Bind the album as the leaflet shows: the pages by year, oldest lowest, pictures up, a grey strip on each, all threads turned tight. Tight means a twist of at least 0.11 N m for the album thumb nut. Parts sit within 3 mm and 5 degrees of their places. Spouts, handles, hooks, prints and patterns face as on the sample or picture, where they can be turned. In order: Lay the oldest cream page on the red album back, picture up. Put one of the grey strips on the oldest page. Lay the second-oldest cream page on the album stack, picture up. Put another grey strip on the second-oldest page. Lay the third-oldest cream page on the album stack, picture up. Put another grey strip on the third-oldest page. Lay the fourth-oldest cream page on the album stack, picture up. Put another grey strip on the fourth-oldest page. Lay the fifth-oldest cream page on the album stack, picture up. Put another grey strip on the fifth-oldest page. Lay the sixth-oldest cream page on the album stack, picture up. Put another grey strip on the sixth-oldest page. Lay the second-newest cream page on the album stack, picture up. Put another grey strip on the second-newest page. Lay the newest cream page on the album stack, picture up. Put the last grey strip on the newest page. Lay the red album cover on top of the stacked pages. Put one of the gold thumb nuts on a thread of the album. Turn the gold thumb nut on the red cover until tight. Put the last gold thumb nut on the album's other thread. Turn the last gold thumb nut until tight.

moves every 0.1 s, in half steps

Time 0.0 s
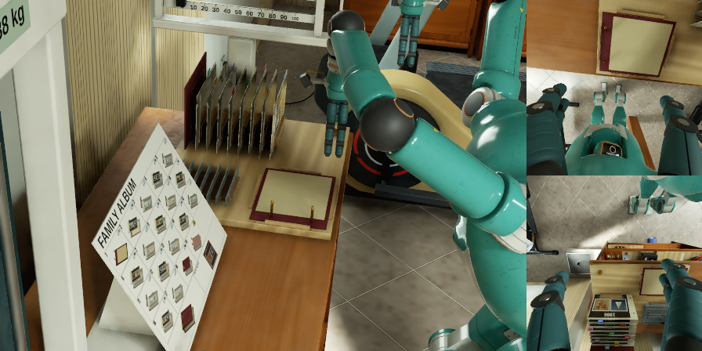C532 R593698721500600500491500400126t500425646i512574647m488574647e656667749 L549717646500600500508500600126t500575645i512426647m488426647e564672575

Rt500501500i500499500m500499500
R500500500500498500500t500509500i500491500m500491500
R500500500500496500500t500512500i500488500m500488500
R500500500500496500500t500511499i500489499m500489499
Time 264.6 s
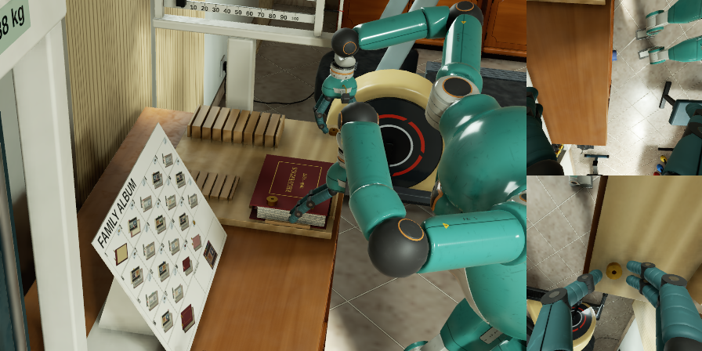C532 R561766745500600500402500481034t500474645i512525647m488525646e633691753 L553738591499600500599501485126t500600627i512399630m488400630e565695518

R500510500
hold
hold
Rt500504500i500496500m500496500
Rt500510500i500489500m500489500
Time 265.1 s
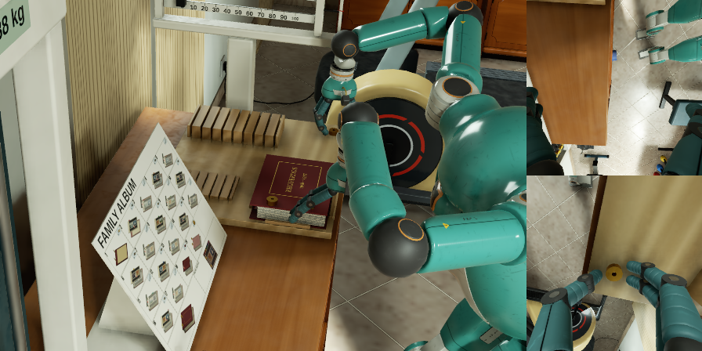C532 R561767744499600500402500481032t500475645i512525647m488524646e633691753 L553738590499600500599501485126t500600627i512399630m488400630e565695518

Rt500503499i500497499m500497499
Rt500502500i500498500m500498500
Rt500501500i500499500m500499500
Rt500506499i500495499m500495499
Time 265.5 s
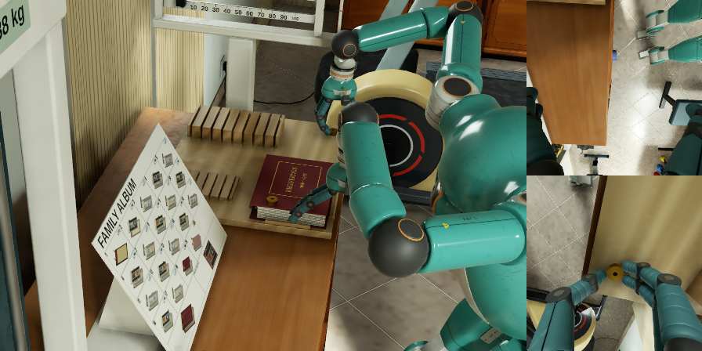C532 R561767745499600500402499481022t500480645i512519646m488519646e633691753 L553738590499600500599501485126t500600627i512399630m488400630e565695518

Rt500502500i500497500m500498500
Ri500499500
Rt500504498i500497499m500497499
Rt500509497i500494498m500493498
Rt500510496i500493497m500492497
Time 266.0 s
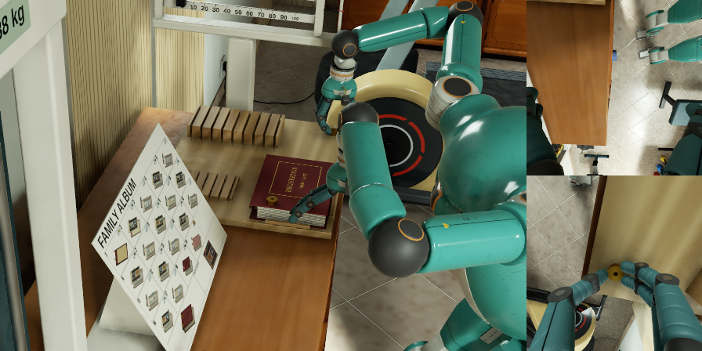C532 R561767745499600500402499481017t500483644i512516646m488517646e633691753 L553738590499600500599501485126t500600627i512399630m488400630e565695518

Rt500510497i500493498m500491497
Ri500493498
Rt500506498i500496499m500493498
Rt500502499i500499500m500496499
R500500500m500497499
R500484500t500501500m500499500
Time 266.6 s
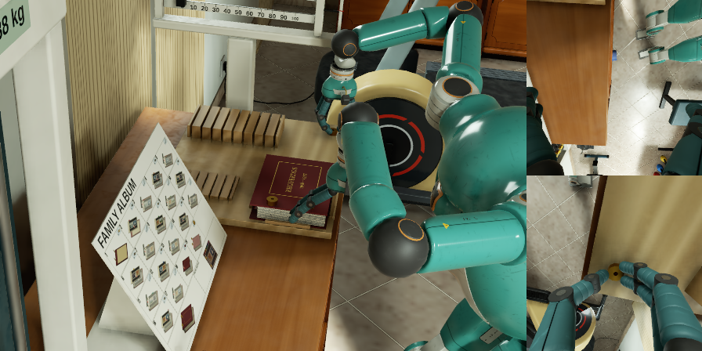C532 R561766744499600500402500481014t500484644i512515646m488516646e633691753 L553738590499600500599501485126t500600627i512399630m488400630e565695518

R500470500t500501500i500501500m500501500e506506499
R500466500t500494500i500505500m500506500
R500472500t500490501i500509501m500509501
R500482500t500491501i500509501m500508501
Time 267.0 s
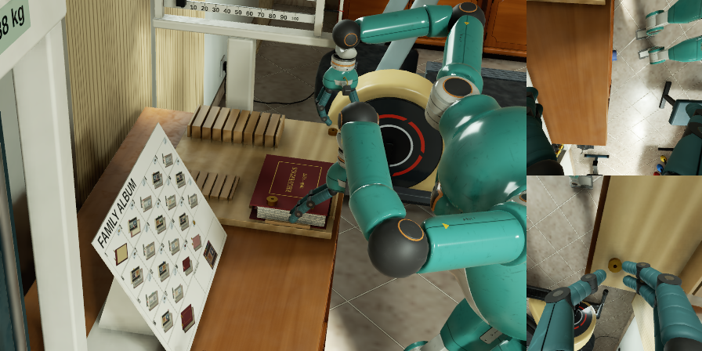C532 R561760744499600500402499481026t500478645i512520646m488521646e634692753 L553738590499600500599501485126t500600627i512399630m488400630e565696518

Rt500494501
hold
hold
hold
R500512500
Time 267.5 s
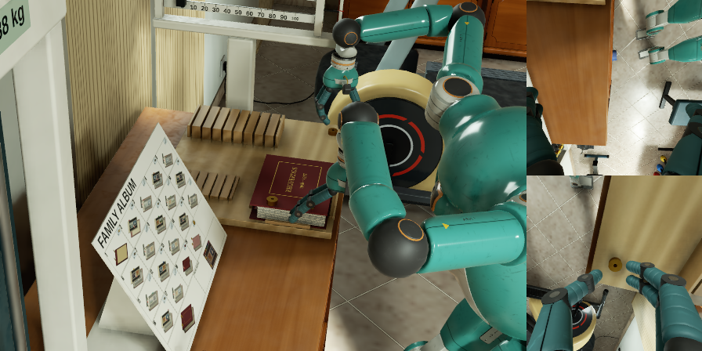C532 R561760744499600500402499481033t500474645i512524647m488524647e635692753 L553738591499600500599501485126t500600627i512399630m488400630e565696518

R498522501499500498500
R498528501
R498528501
R500522500
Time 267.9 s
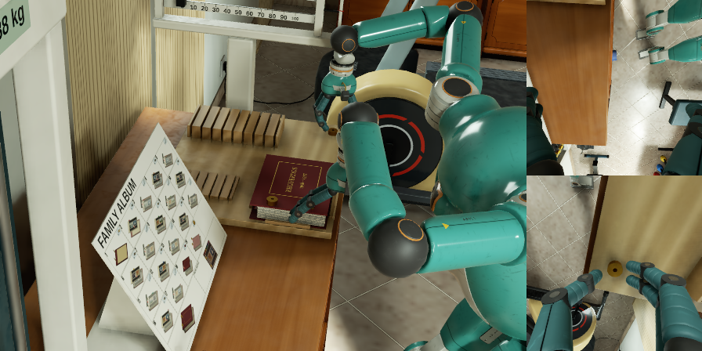C532 R561765745500600500402500481033t500474645i512525647m488524647e633691753 L553738591499600500599501485126t500600627i512399630m488400630e565696518

R500516500
R500510500
hold
hold
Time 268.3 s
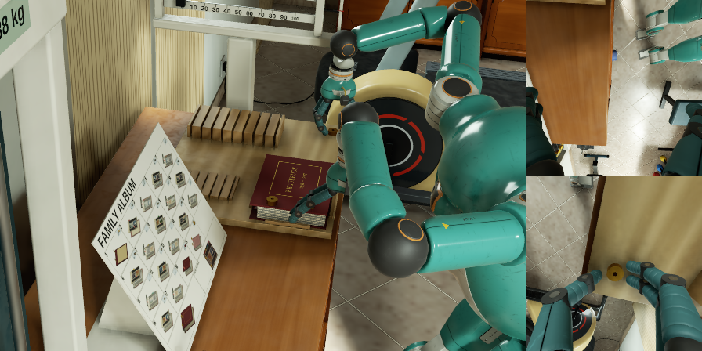C532 R561767745500600500402500481033t500474645i512525647m488524647e632691753 L553738590499600500599501485126t500600627i512399630m488400630e565696518

Rt500504500i500496500m500496500
Rt500508500i500493500m500493500
Rt500504499i500497499m500497499
Rt500502500i500498500m500497500
Rt500505500i500496500m500495500
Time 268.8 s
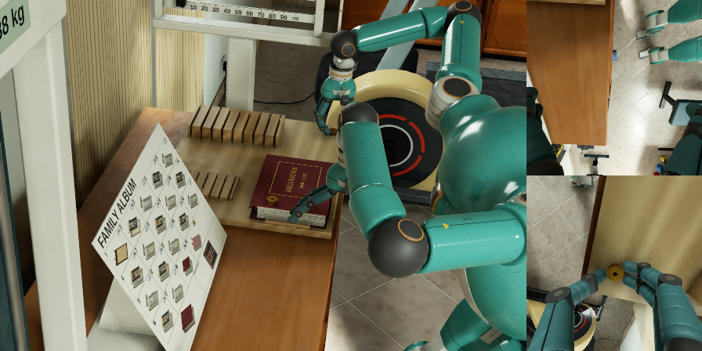C532 R561767745500600500402500481023t500480645i512520646m488520646e632691753 L553738590499600500599501485126t500600627i512399630m488400630e565696518

Rt500504500m500496500
Rt500504500i500496500m500495500
Rt500502499i500499499m500498499
Rt500507497i500496498m500495498
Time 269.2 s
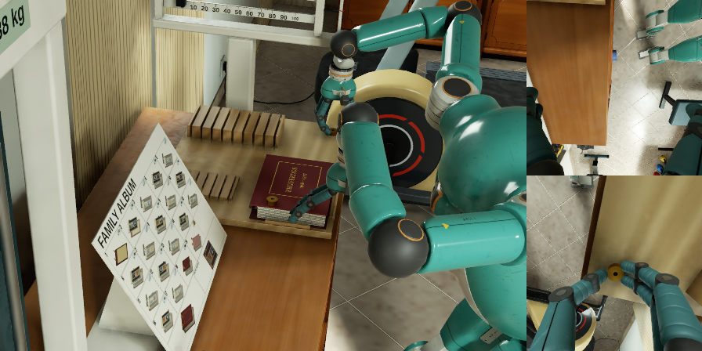C532 R561767745500600500402500481018t500482646i512518647m488517647e632691753 L553738590499600500599501485126t500600627i512399630m488400630e565696518

Rt500511495i500492497m500492497
Rt500512496m500491497
hold
hold
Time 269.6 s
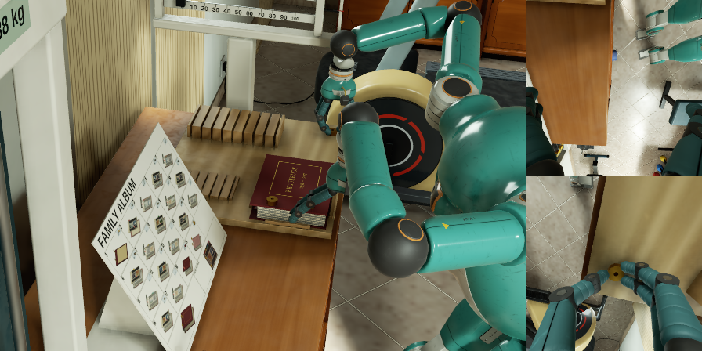C532 R561767745500600500402500481016t500484645i512517646m488516646e632691753 L553738591499600500599501485126t500600627i512399630m488400630e565696518

Rt500510496i500492498m500491497
hold
R500498500
R500490500
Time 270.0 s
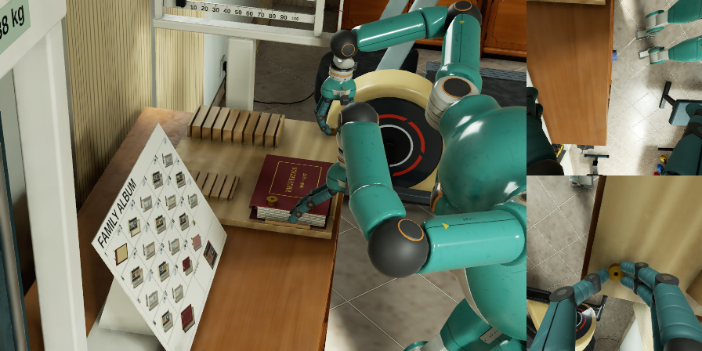C532 R561767745500600500402500481016t500484645i512517646m488516646e632691753 L553738591499600500599501485126t500600627i512399630m488400630e565696518

R500480500e507506501
R500464500e509506500
R500450500t500507497i500494498m500493498e508502499
R499434494500498500500t500492504i500504502m500505503e504500498
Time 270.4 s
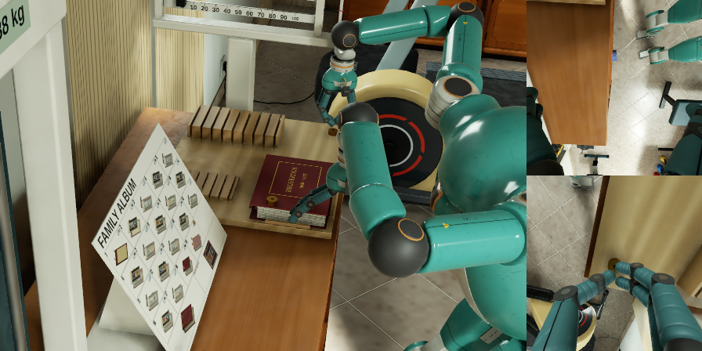C532 R561761745500600500402500481000t500493641i512510644m488509644e634692753 L553738591499600500599501485126t500600627i512399630m488400630e565696518

R496426482500492500500m500506503e498498501
R496450471500488500500e490498502
R497486479t500497501i500502501
R498500495
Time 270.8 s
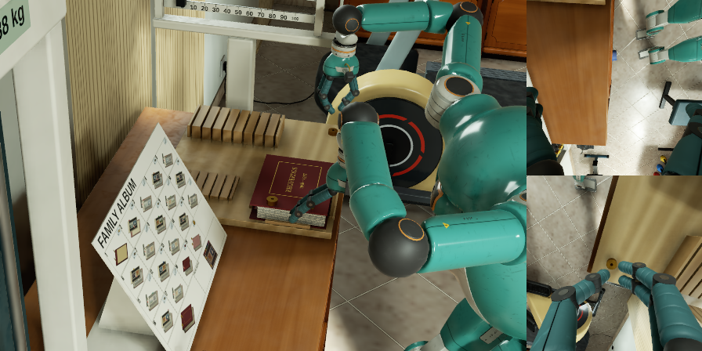C532 R560749740500600500403500475012t500485645i512514646m488513646e633692753 L553738590499600500599501486126t500600627i512399630m488400630e565695518

hold
R501506502t500493500i500507500m500507500
R503520507500502500500t500489500i500511500m500511500
R504534514500506500500m500510500
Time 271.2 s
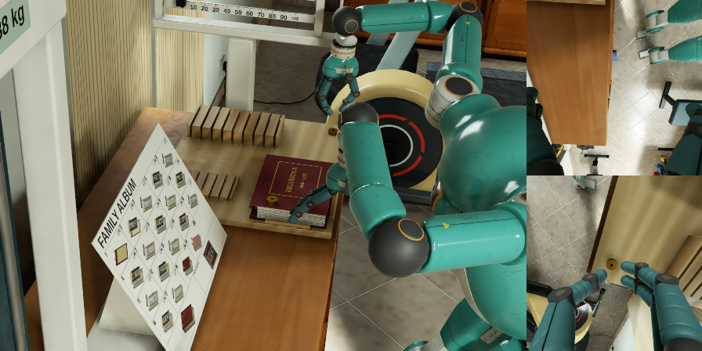C532 R560751741500600500403500476023t500479645i512519647m488519647e633692753 L553738590499600500599501485126t500600627i512399630m488400630e565695518

R506544517500506500500
R505546515500506500500
R503534512
R501522508500504500500
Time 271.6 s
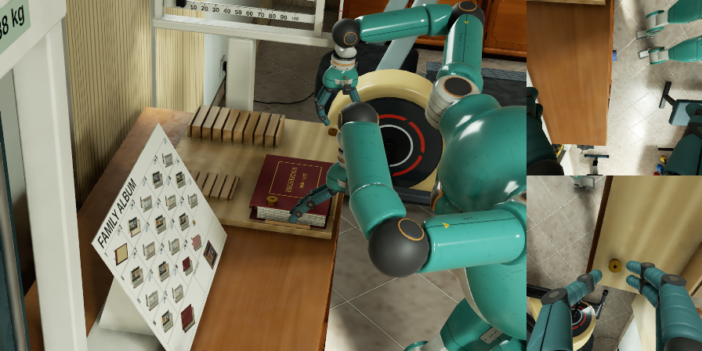C532 R561760744500600500402500480034t500474645i512525647m488525647e634691753 L553738591499600500599501485126t500600627i512399630m488400630e565695518

hold
R501504502
hold
hold
hold
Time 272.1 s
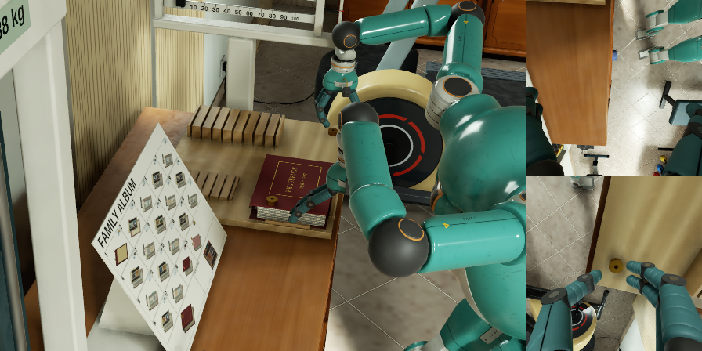C532 R561762745500600500402500481034t500474645i512525647m488525647e634691753 L553738590499600500599501485126t500600627i512399630m488400630e565695518

R499514498e499508503
R497528497
R497530497500498500500
R500524500
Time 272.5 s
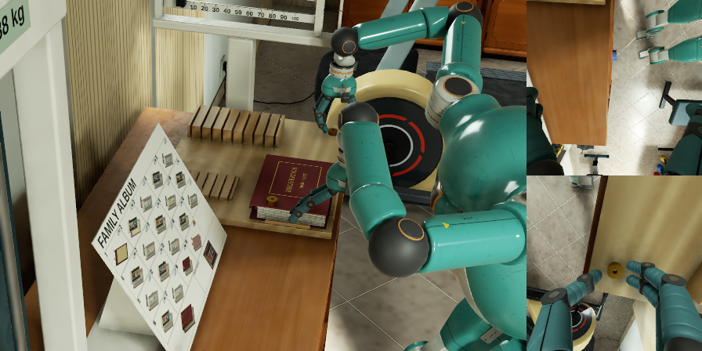C532 R561766744500600500402500480034t500474645i512525647m488525647e633692753 L553738591499600500599501485126t500600627i512399630m488400630e566695518

R502514499
hold
R500502500
Rt500504500i500496500m500496500
Rt500511500i500489500m500489500
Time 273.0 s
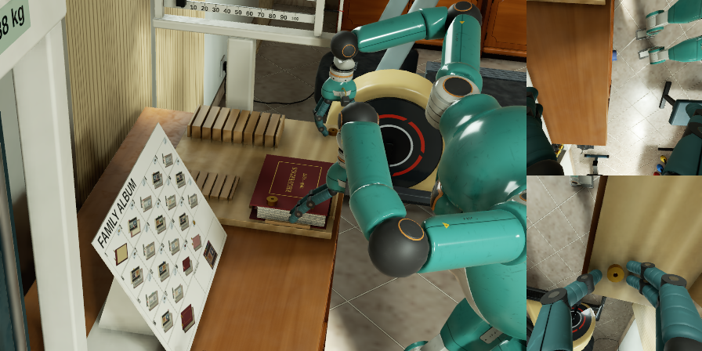C532 R561768744500600500402500480033t500474645i512524647m488524647e632692753 L553738590499600500599501485126t500600627i512399630m488400630e565695518

Rt500503499i500497499m500497499
Rt500509497i500494498m500494498
Rt500513496i500491497m500491497
hold
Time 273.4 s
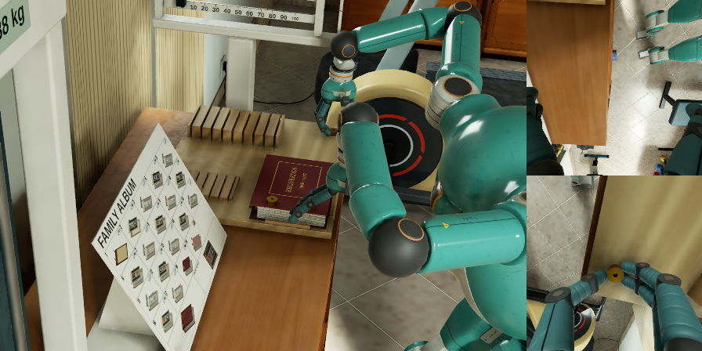C532 R561768744500600500402500480017t500483644i512517645m488517645e632692753 L553738591500600500599501485126t500600627i512399630m488400630e565695518

Rm500492498
Rt500509497i500493498
Ri500492498m500491498
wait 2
R500490500
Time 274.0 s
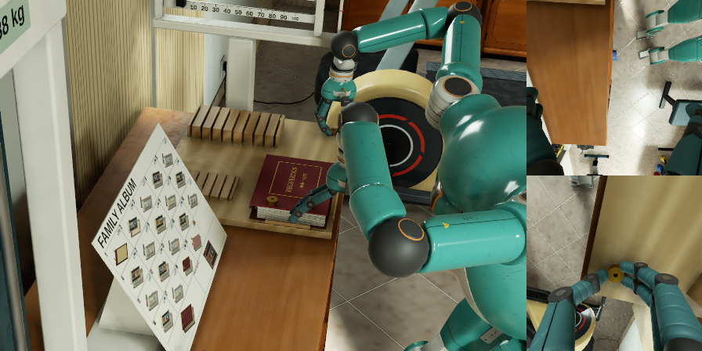C532 R561768744500600500402500480016t500483645i512516646m488516646e633692753 L553738590499600500599501485126t500600627i512399630m488400630e565695518

R500478500
R500464500
R500450500
R499432494500498500500e506504499
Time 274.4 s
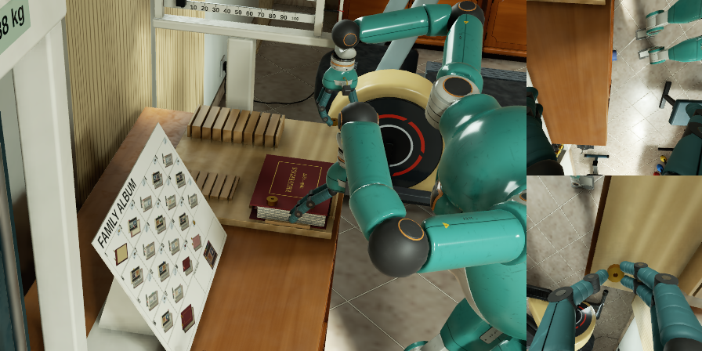C532 R561759744500600500402500480016t500483645i512516646m488516646e634691753 L553738591499600500599501485126t500600627i512399630m488400630e565695518

R498426481500494500500e498504501
R490448452500482500500e482500504
R482476420502468499500e459498507
R478494407502462499500e447498508
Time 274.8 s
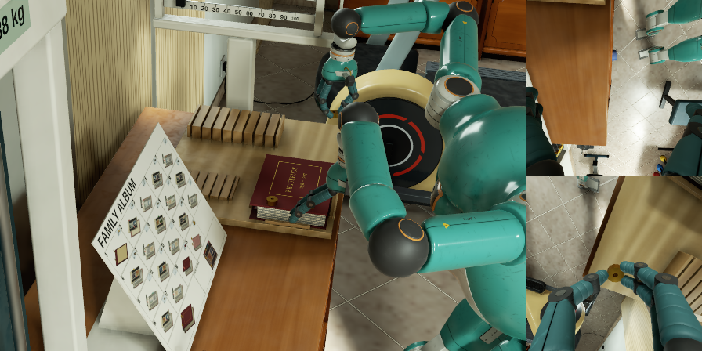C532 R559749735500600500406500467016t500483645i512516646m488516646e630692754 L553738591499600500599501485126t500600627i512399630m488400630e565695518

R479500404499462498500e437492506
R479502404499464498500e430494505
R479502404500462500500
R479500404500462500500
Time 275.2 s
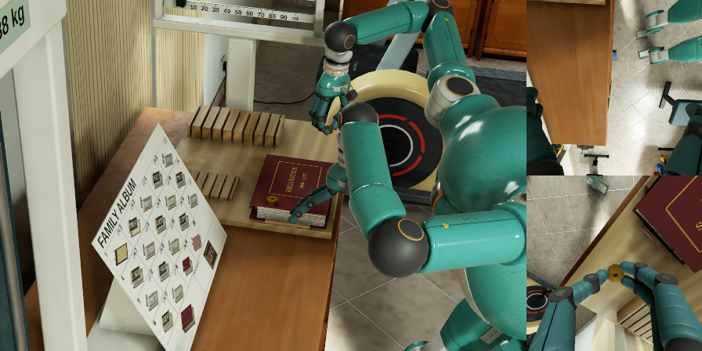C532 R553749711500600501421501439016t500483645i512516646m488516646e615690755 L553738591499600500599501485126t500600627i512399630m488400630e565696518

R479500404498462501500
R480500406497464499500
R482500405499464498500
R484500404500462500500
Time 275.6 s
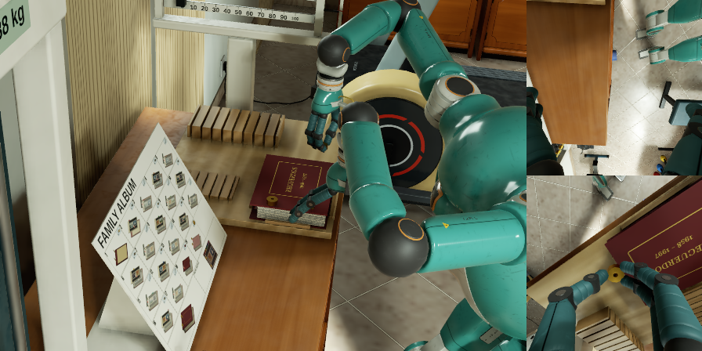C532 R548749691501600501441501419016t500483645i512516646m488516646e594688751 L553738591499600500599501485126t500600627i512399630m488400630e565695518

R484500404500462500500
R485500404500462500500e403486449
R486500405500462500500
R488500405498462501500
